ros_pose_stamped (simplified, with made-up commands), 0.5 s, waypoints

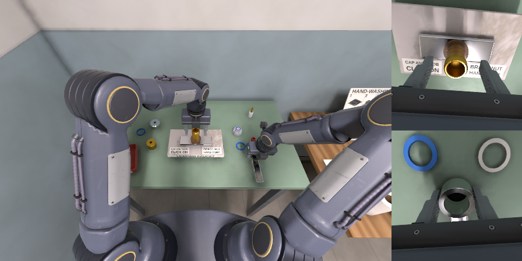R 419 -275 22, 18 0 -98, -2 -100 0, 48. L 481 -3 130, 0 0 -100, -2 -100 0, 72. Base. Head 0 52. Camera 48 -1 693, 61 0 -79, 0 -100 0
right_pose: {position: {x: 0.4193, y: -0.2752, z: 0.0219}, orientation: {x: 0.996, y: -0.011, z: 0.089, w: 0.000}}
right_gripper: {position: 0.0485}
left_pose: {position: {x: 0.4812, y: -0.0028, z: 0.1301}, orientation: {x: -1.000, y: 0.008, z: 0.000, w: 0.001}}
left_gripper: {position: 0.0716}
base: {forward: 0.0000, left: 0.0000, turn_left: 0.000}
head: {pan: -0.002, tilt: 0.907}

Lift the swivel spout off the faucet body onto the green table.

right_pose: {position: {x: 0.4197, y: -0.2752, z: 0.0224}, orientation: {x: 0.996, y: -0.011, z: 0.090, w: 0.000}}
right_gripper: {position: 0.0385}
left_pose: {position: {x: 0.4821, y: -0.0029, z: 0.0846}, orientation: {x: -1.000, y: 0.007, z: -0.001, w: -0.001}}
base: {forward: 0.0000, left: -0.0001, turn_left: 0.000}
head: {pan: -0.003, tilt: 0.906}
